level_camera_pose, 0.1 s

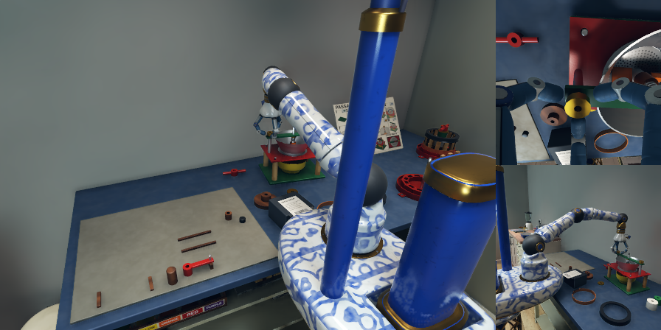R 95 494 1204, 0 100 0, 97 0 -24, 38, tips 0 -27 132, 24 13 132, -23 13 132. Base. Camera 686, 0 47 88, 100 0 0
R524623551500600500597500476038t500500500i500500500m500500500 B500500500

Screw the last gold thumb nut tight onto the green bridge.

R523623551500600500598500520037t500499500i499500500m500500501
